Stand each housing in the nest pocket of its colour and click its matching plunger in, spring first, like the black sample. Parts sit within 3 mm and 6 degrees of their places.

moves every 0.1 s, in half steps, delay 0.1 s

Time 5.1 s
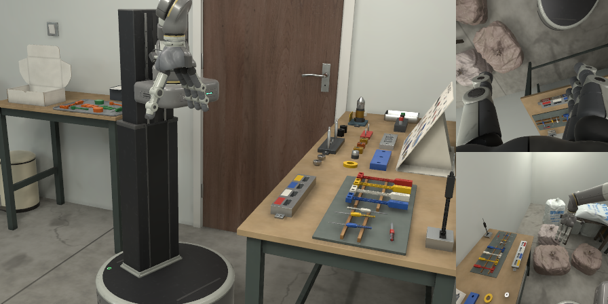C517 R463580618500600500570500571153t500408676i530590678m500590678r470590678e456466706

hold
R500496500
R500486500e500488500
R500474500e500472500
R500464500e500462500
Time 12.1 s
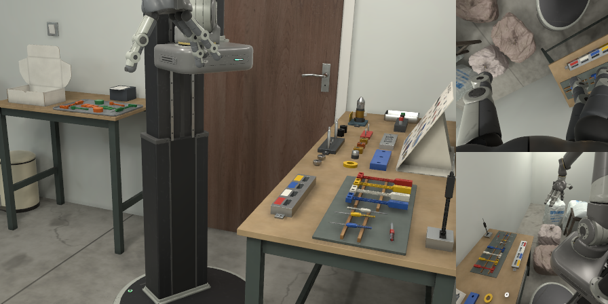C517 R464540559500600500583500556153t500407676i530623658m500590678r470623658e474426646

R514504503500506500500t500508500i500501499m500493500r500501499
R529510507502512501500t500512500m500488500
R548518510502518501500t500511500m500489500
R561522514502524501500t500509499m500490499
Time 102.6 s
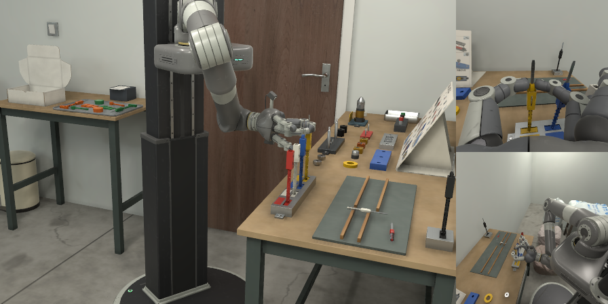C517 R565598630587501450450500413008t500483659i530624657m500514661r470625657e489534591

Rt500507495i500497503m500487492r500496504
Rt500512491i500494505m500480486r500493506
R500502500t500513491i500492506m500479486r500491507
R500506500t500514492i500492506m500478487r500490507
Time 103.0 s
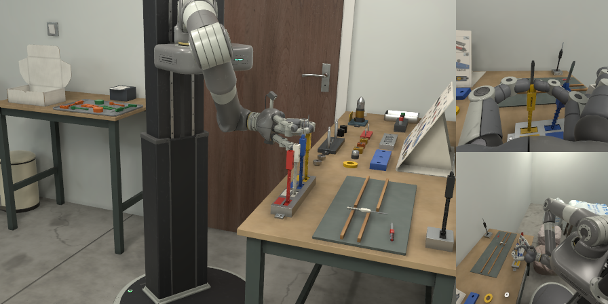C517 R565599630587501450450500413003t500485657i530619661m500512658r470616664e489534591

R500512500t500513493i500492506r500493505
R500514500i500492505
R500516500i500492505r500501499
R498516499i500492505
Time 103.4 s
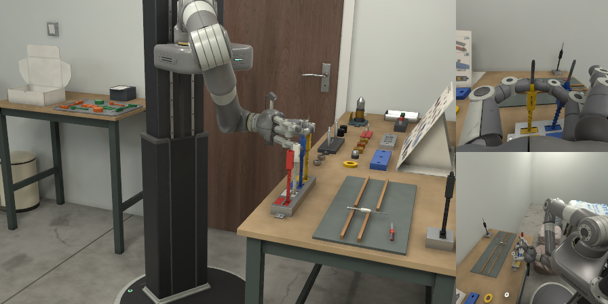C517 R565599630587500450450500413004t500485657i530610667m500512659r470606672e489535591

Rt500513492i500493504m500478486r500503498
R498510499i500493504
R500504500i500493504r500504497
R500498500
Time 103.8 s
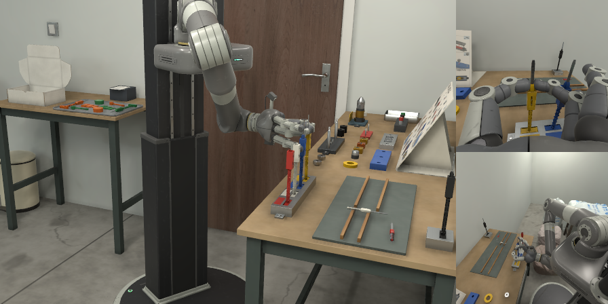C517 R565599630587501450450500413003t500485657i530601673m500512659r470605672e489534591

R498494499i500494503
R500492500
hold
R500498500498500499500
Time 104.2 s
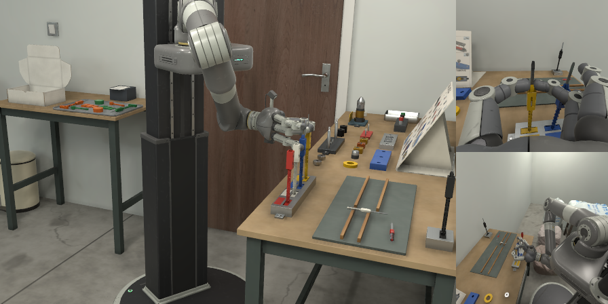C517 R565598630587501450450500413003t500485657i530596675m500512659r470602674e489534590

hold
hold
R500502500t500512493i500499501m500479487r500506497
R503504499502500501500t500506497m500489495r500503498
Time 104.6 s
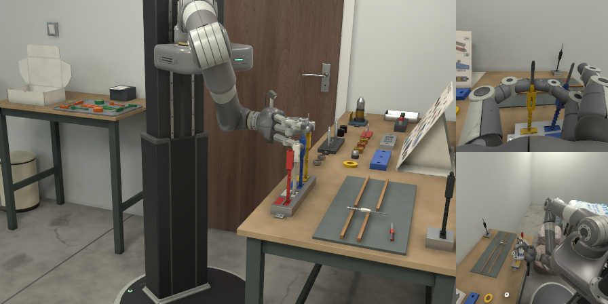C517 R565598630587500450450500413003t500485657i530595676m500512659r470603674e489534591

R505508498503500503500t500499500i500501500m500499500r500499500
Rt500498500i500500499m500501500r500496502
Rt500497499m500502499r500499501
Rt500497499m500503499
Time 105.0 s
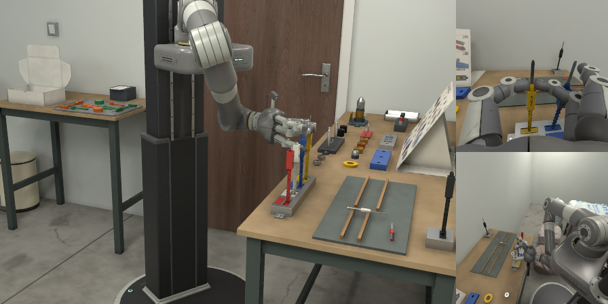C517 R566599629587502450450500413008t500483657i530595676m500514660r470602674e489533590

Rt500496500i500510495m500505500r500507496
Rt500496501i500515493m500505501r500511493
Rt500498501i500521488r500516489
Rr500511492
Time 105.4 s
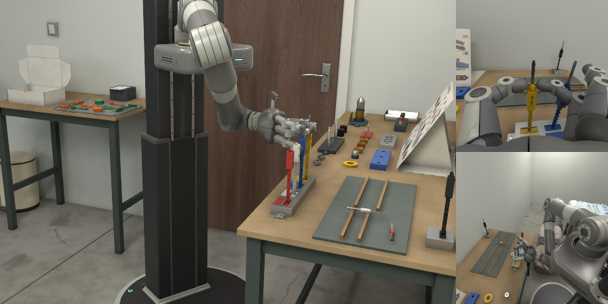C517 R566599629587502450450500413016t500479657i530609669m500519660r470612668e489533590

R501500498i500513490r500506495
Ri500509493r500508493
R497498501i500507494
R488486504500498496500e503492499
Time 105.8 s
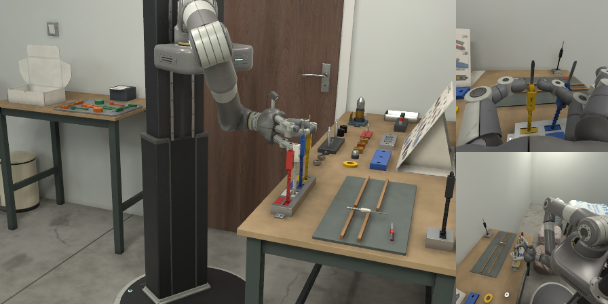C517 R566599629587502450450500413017t500479658i530623659m500519660r470622659e489533590

R479472504499494491500e498478495
R470458499501488487500e484458491
R466444489503486486500i500501500r500501499e472434489
R472434463510486487500e455400489
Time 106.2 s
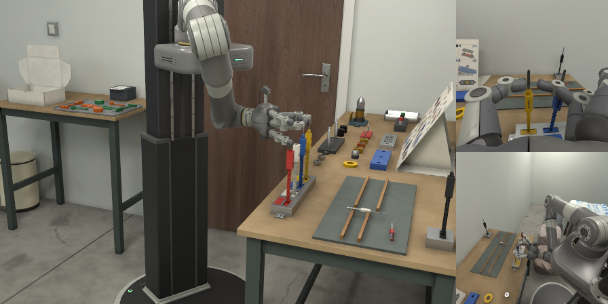C517 R560589629590496457457505410017t500479658i530625657m500519660r470624657e486524589

R484436438514488491500e441376496
R503452417520492497500
R520472407526498506500
R531490405527504513500
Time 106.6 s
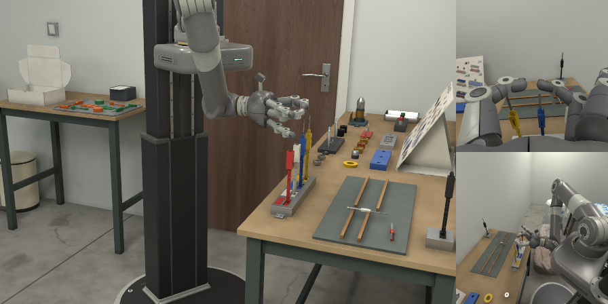C517 R559579615593498462463518409017t500479658i530625657m500519660r470625657e479502589

R537502407529508518500e533386537
R539510412529512520500e546398540
R541516419528514522500e548414543
R540520428528514522500e548428543
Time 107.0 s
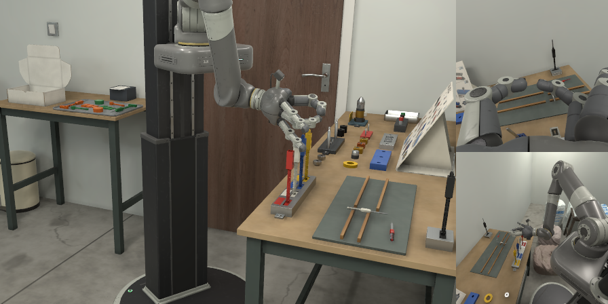C517 R568582592588521458453534418017t500479658i530625657m500519660r470625657e487473598

R538524431526514521500e549440539
R537526435525516523500
R537528439525516523500
R537530446525518523500
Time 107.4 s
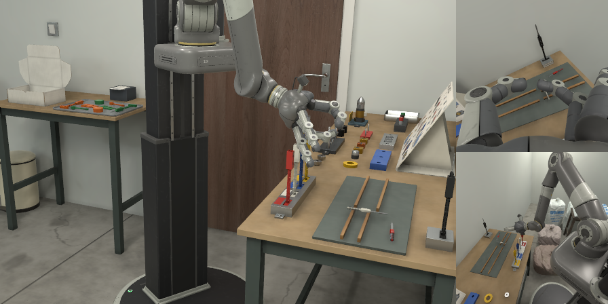C517 R575587579580540456441540430017t500479658i530625657m500519660r470625657e494465604

R534532447525518523500
R534534451525518523500
R532534452523520522500
R532534457523520522500
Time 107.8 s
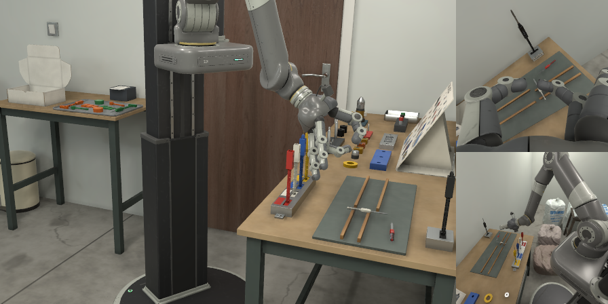C517 R583595568566560456426542447017t500479658i530625657m500519660r470625657e503461610

R532538459523520522500t500499500m500501500e562508523
R530538462524522520500e571514526
R529538464522522520500
R529540466522522522500
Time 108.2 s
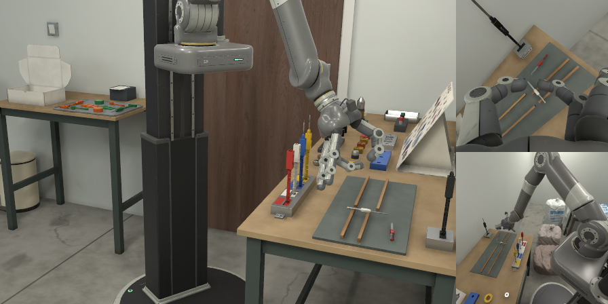C517 R591605557547578460412537470019t500478658i530625657m500520660r470625657e520464615

R528540468522522522500
R526542472520524521500
R526542474520524521500
R524542477518524520500
